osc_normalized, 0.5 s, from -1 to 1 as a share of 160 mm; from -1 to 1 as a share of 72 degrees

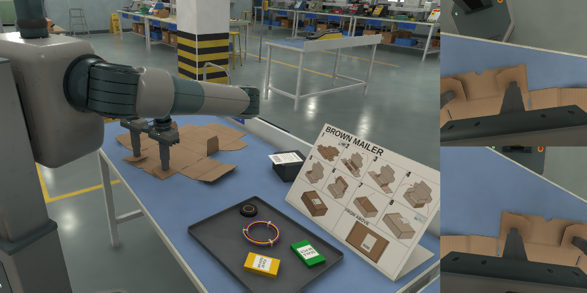R 462 -16 23, 0 0 -100, 12 99 0, 0. L 484 163 22, 0 0 -100, 12 99 0, 0. Base. Camera -416 -827 684, 76 48 -43, 54 -84 1

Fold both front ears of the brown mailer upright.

[0.005, -0.034, 0.091, 0.000, 0.000, 0.000, 1.00, 0.007, 0.024, 0.086, 0.000, 0.000, 0.000, 0.98, 0.000, 0.000, 0.000]
